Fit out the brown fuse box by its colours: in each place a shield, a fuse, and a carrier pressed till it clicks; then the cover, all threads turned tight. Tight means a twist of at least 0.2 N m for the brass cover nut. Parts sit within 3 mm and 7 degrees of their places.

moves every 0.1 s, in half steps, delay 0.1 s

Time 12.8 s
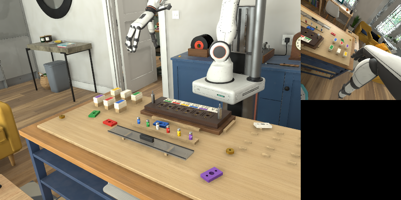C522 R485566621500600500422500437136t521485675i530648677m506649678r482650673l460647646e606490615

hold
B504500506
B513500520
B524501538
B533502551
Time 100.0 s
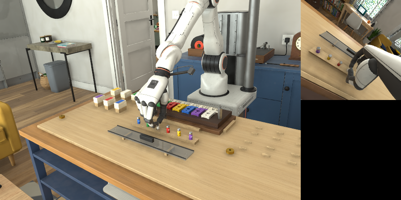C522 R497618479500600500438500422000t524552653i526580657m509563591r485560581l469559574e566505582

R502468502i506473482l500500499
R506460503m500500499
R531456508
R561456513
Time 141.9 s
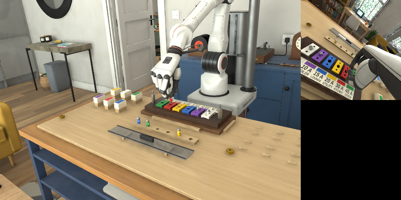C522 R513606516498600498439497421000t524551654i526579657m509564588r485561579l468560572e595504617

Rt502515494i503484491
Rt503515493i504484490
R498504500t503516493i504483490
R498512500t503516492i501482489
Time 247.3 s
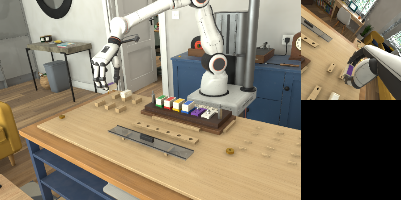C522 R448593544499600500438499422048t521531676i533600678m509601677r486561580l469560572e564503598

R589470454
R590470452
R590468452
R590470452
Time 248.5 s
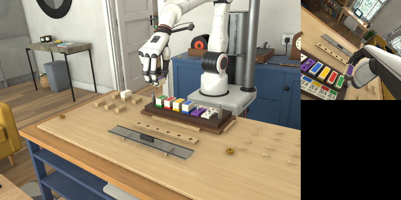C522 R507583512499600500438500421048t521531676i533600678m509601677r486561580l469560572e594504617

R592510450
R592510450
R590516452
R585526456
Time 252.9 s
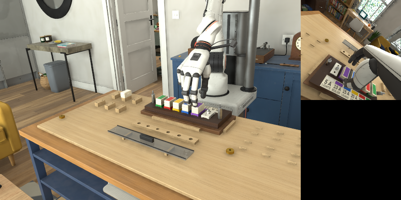C522 R540599494500600500438500421068t521521676i534611678m509611678r486558590l469557581e585503617

Rr500500503l501500502
Rr500500502l500500502
R498498502l500499502
R498490502
R495476505l501499501
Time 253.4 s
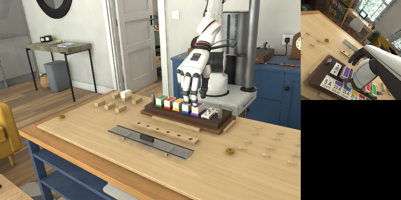C522 R540599494500600500438500421068t521521676i534611678m509611678r486558593l469556584e586503617

R479468519
R454470542
R435478559
R426486568
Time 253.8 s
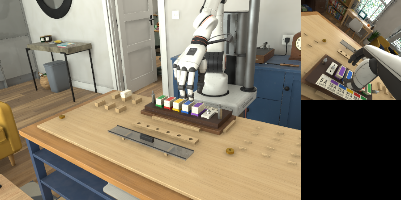C522 R533593500500600500439500421068t521521676i534611678m509611678r486558594l470555585e590504622

R423490570
R419490571
R421488570
R421488572
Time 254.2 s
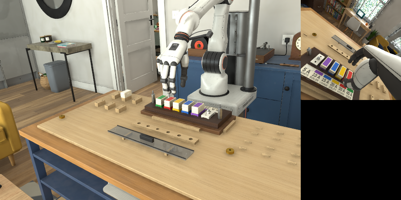C522 R515590517501600499439500421068t521521676i534611678m509611678r486558594l470555585e599505622

R421488572
R419492571
R419496571
R419504571502502500500
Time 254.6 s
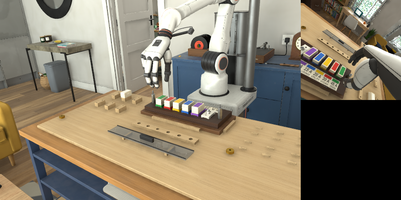C522 R500588530500600499438499421068t521521676i534611678m509611678r486558594l470555585e601504614

R423512570
R424522568
R424528568
R424528568
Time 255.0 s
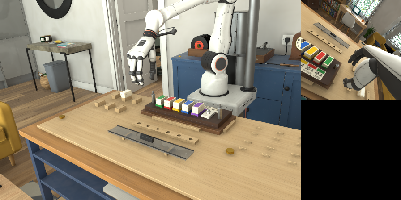C522 R482591546501600499438500422068t521521676i534611678m509611678r486558594l470555585e592502605

R426528568
R426528568
R428530565
R435534557
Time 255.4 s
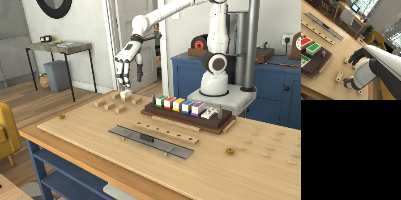C522 R464598562501600499438500422068t521521676i534611678m509611678r486558594l470555585e577501602

R454538542
R479536521
R495526505
hold
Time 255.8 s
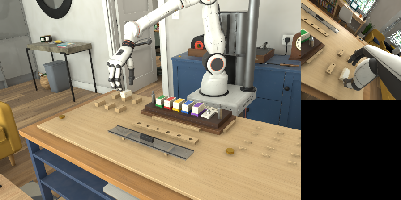C522 R457606568501600500438500422068t521521676i534611678m509611678r486558594l470555585e569502602

R502500498
hold
hold
hold
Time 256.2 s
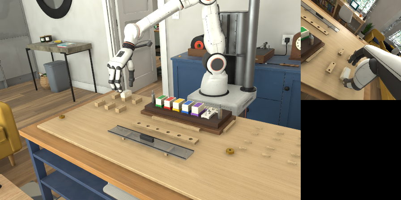C522 R457606568500600500438500422068t521521676i534611678m509611678r486558594l470555585e569502602

hold
R500500500
hold
R500500500
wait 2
R501508504500498500500
R501518508
R501526506500498500500
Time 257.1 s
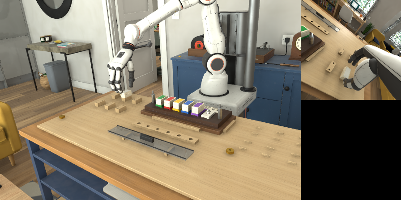C522 R457608569500600500438500421068t521521676i534611678m509611678r486558594l470555585e568502602

R502528502
R502524500
R502518500
R500508500
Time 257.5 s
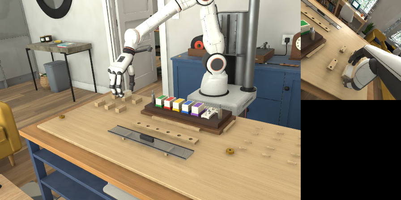C522 R457614569500600500439500421068t521521676i534611678m509611678r486558594l470555585e565503602

hold
hold
Rt500503500i500497500m500497500
Rt500509500i500491500m500491500
Rt500512500i500488500m500488500
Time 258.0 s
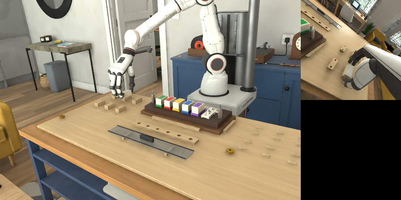C522 R457614569500600500439500421061t521525676i534607678m509607678r486558594l470555585e565503602

Rt500511500i500487500m500488500
Rt500497500i500499500m500495500
Rt501505499i499497499m500498499l500500499
Rt502519496i499493498m500494497r500500496l500501497
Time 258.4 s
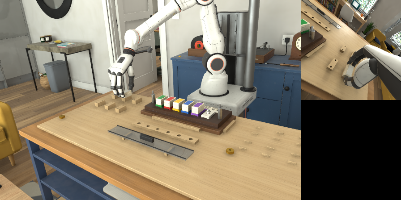C522 R457614569500600500439500421051t521527677i534600678m509600678r486558594l470555585e565503602

Rt503531493i499487497m500489496l501500496
Rt503532492i498485496m499487495r500500496l501501496
Rt502532492i498483496m499484495r500500496l501501496
Rr500500496
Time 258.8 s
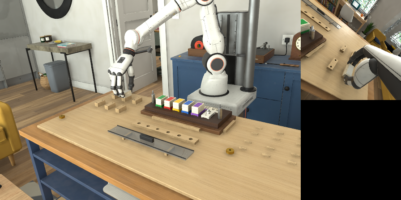C522 R457614569500600500439500421048t521530676i534599678m509599678r486557587l470557579e565503602

Rr500501496l500501497
Rt503532492r500501496l500501497
hold
R502496500r499501496l500501497
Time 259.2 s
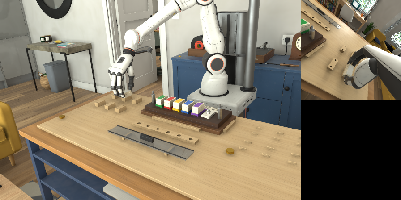C522 R457614569500600500439500421048t521530676i534599678m509599678r486558583l470558575e565503602

R502490500
R502486500
R500482500r500502498l500501499
R500472500
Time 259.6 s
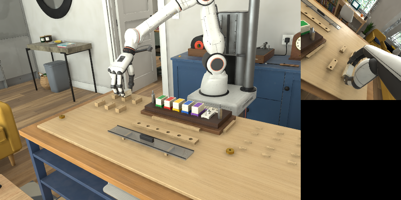C522 R457611569500600500439500421048t521530676i534599678m509599678r486559580l469559573e567502602

R502460498
R511444492
R523432481
R546436460
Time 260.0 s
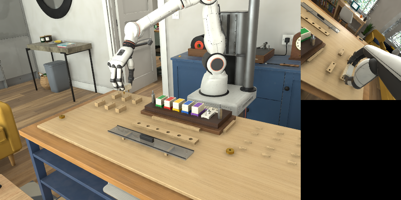C522 R460600567500600500439500421048t521530676i534599678m509599678r486560580l469560573e573502602

R567448443
R574456434
R574456434
R576456434
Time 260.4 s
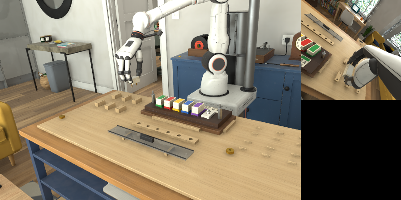C522 R475590554499600500439500421048t521530676i534599678m509599678r486560580l469560573e590502604

R576458436
R576462432
R577468430
R581480429
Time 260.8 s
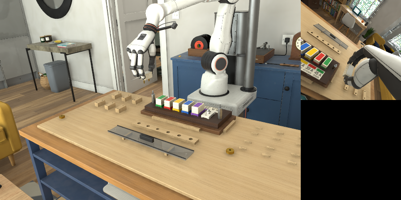C522 R491581539499600501439500421048t521530676i534599678m509599678r486560580l469560573e601504611

R581492429
R579500428
R581506429
R581508429
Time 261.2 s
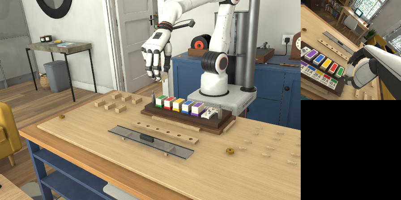C522 R509581523499600501439500421048t521530676i534599678m509599678r486560580l469560573e602506621

R581510429
R579510428
R579510428
R579508428
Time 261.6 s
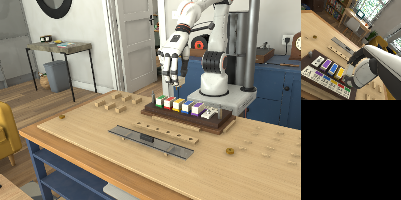C522 R527583507499600501439500421048t521530676i534599678m509599678r486560580l469560573e594505625

R581510429
R579516430
R574528434498500498500
R560550448
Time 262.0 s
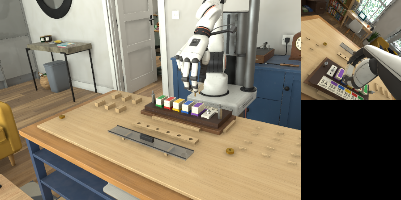C522 R544587492499600501439500421048t521530676i534599678m509599678r486560580l469560573e585503619

R539566465
R518560484
R505544497
R498522502
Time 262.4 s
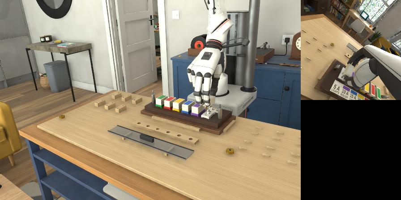C522 R550599487500600501439501421048t521530676i534599678m509599678r486560580l469560573e583502613

hold
hold
hold
hold
hold
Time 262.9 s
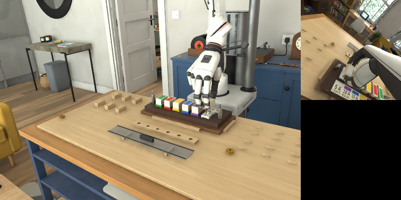C522 R550600487500600500439500421048t521530676i534599678m509599678r486560580l469560573e583502612

hold
R497498504
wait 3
R498506502
R498514502
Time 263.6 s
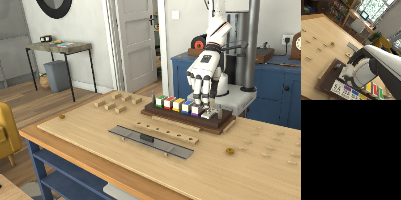C522 R549600487500600500439500421048t521530676i534599678m509599678r486560580l469560573e583502612

R498516502
R500514502
hold
hold
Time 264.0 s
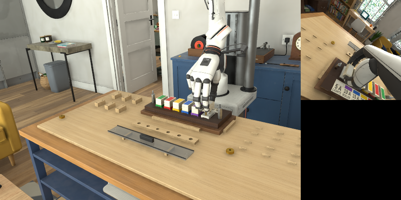C522 R549604487501600500439500421048t521530676i534599678m509599678r486560580l469560573e582502611

hold
R500508502t504538489i498481495m499483494
R500518502t505546485i497477493m499479492
R498526502t505547485m499478492
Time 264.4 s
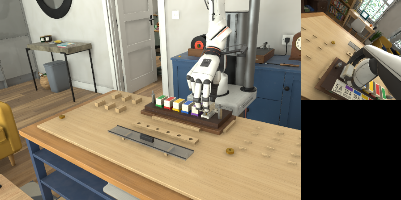C522 R549604487500600500439500421047t521531676i534599678m509599678r486560580l469560573e582502611

R498532502i497476494
R500530502
R499534504
R499530504
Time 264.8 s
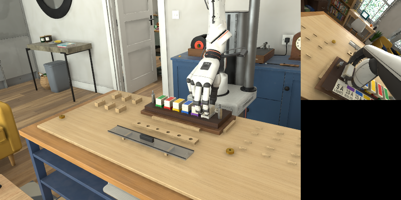C522 R549607487500600499439500421047t520530676i533599678m508599677r486560580l469560573e582502609

hold
hold
R499514504t502524494i499488497m500489496
R499502504t501500500i500499500m500499500
R499500504t500499500i500501500m500501500
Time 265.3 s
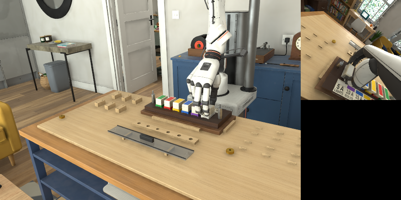C522 R549607487501600500439500421048t520530676i533599678m509599678r486560580l469560573e582502610

R499498504t500499500i500501500m500501500
R499494504t500499500i500501500m500501500
R500490502t500498500i500502500m500502500
R500482502t500493500i500508500m500508500r500500504l501497503
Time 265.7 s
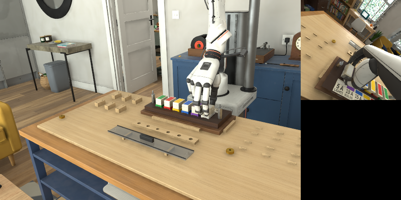C522 R549606487501600500439500421054t521527676i533603679m509603678r486560580l469560573e582502610

R500474502i500510499m500510499r500498505l500498504
R498466502i500507499m500507499r500496506l501498508
R498466500t501499500i500502500m500502500r500498508l501499505
R500478500
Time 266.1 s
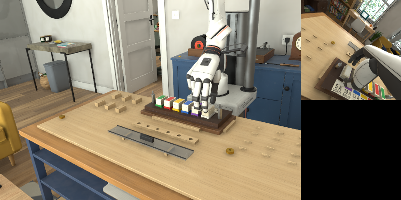C522 R549600487500600500439500421069t521521676i533612678m509612677r486557588l469556580e583502613

Rr500501505l500500502
Rr500500503l500500502
Rr500500503l500500502
Rl501500502
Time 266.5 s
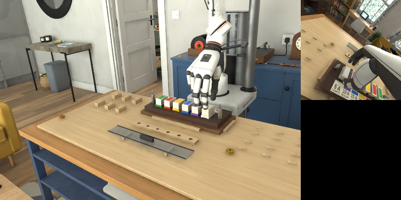C522 R549599487500600500439500421069t521521676i533611678m509611678r486557593l469556582e583502613

Rt500496501i499505501m500493498
Rt500485502i496518502m499471483
Rt500473501i493529500m499454454
Rt500471498i492527497m500464442l500499501
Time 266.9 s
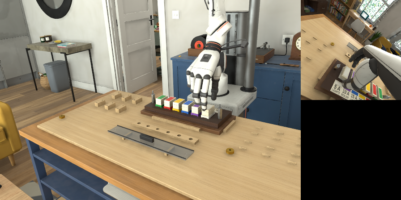C522 R549599487500600500439500421078t521505678i529631680m507578655r486557594l470556584e583502613

Rt500479497i492517496m501483456
Rm501497477
Ri498502499m501500489
hold
